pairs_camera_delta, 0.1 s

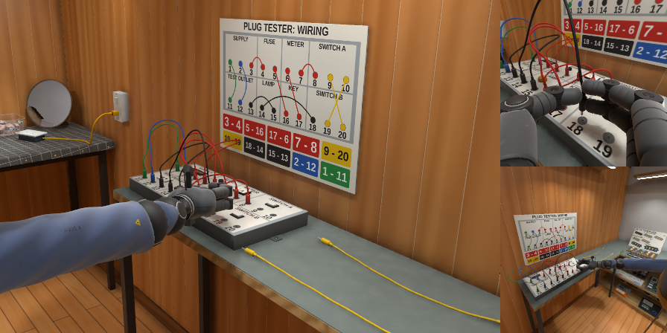R -97 61 1289, 26 -14 95, 96 8 -25, 1, tips 0 -13 159, 15 7 158, -15 13 161. Base. Camera 546, 1 -95 -30

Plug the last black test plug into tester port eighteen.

position x=-1 y=+6 z=-2 rotation rx=+0.2 ry=+0.4 rz=-1.4 grip=-1 thumb thumb_x=+0 thumb_y=+6 thumb_z=-4 index index_x=+0 index_y=-2 index_z=-1 middle middle_x=+0 middle_y=-7 middle_z=-4 | base forward=+0 left=+0 turn_left=+0.0
